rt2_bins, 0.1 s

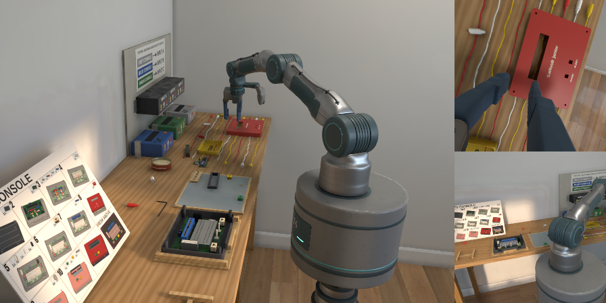R 181 -801 72, -10 -24 -96, -93 36 1, 39. Base. Camera 680 1176 660, -21 -91 -35, -98 21 4

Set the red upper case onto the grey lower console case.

0 128 129 129 128 128 128 146 127 126 128
